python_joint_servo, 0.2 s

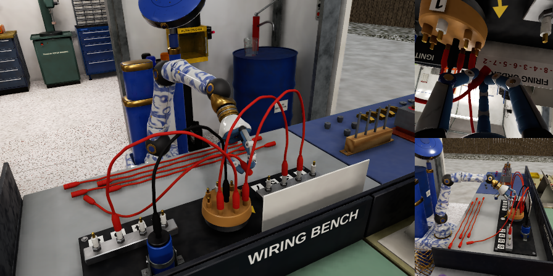R joints -41 10 -31 86 -18 34 -41, 665 85 158, 81 -8 -58, 29 92 27, 9, tips 0 -18 147, 1 8 141, -10 5 144. Torso joints 267. Base. Camera 1258 -283 592, -82 36 -45, 42 91 -4
arm.servo_j([-0.713, 0.181, -0.536, 1.496, -0.321, 0.594, -0.723])
arm.gripper.move(0.009)
arm.move_thumb(0.000, -0.018, 0.147)
arm.move_index(0.001, 0.008, 0.141)
arm.move_middle(-0.010, 0.005, 0.144)
torso.move(0.267)
base.move(0.000, 0.000, 0.000)

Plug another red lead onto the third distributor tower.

arm.servo_j([-0.735, 0.200, -0.553, 1.477, -0.434, 0.621, -0.754])
arm.gripper.move(0.020)
arm.move_thumb(0.000, 0.015, 0.125)
arm.move_index(-0.015, -0.016, 0.119)
arm.move_middle(0.008, -0.015, 0.128)
